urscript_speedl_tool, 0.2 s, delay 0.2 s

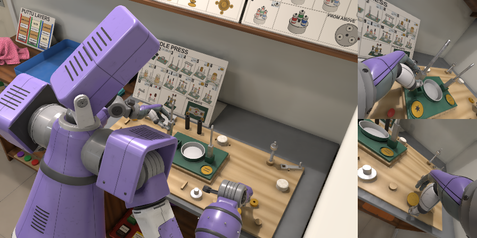R 199 1048 759, 0 100 -1, 52 1 85, 63, tips 15 8 125, 23 86 125, 6 86 125, -10 40 66. L -31 965 1083, 72 53 -45, -53 -1 -85, 11, tips 15 -32 124, 24 -58 125, 7 -58 126, -10 -42 56. Base. Camera 1100, 0 65 76, 100 -1 0

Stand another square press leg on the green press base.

speedl(in_tool([0.000, 0.000, 0.000, 0.00, 0.00, 0.00]), a=5) # right
rq_move(87) # right
set_thumb([0.000, 0.000, 0.000]) # right
set_index([0.000, 0.000, 0.000]) # right
set_middle([0.000, 0.000, 0.000]) # right
set_ring([0.000, 0.000, 0.000]) # right
speedl(in_tool([0.009, 0.003, 0.006, -0.03, 0.02, 0.00]), a=5) # left
rq_move(255) # left
set_thumb([0.000, 0.000, 0.000]) # left
set_index([0.000, 0.000, 0.000]) # left
set_middle([0.000, 0.000, 0.000]) # left
set_ring([0.000, 0.000, 0.000]) # left
set_base([0.000, 0.000, 0.00])
